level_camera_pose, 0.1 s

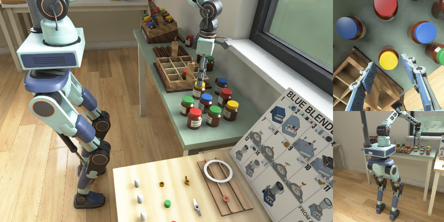R 171 496 903, 0 100 0, -26 0 -97, 60. Base. Camera 1395, 3 60 80, 100 -4 0
R543624476500600500474500403060 B500500500

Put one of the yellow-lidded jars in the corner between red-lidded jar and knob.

R543628476500600500474500403060
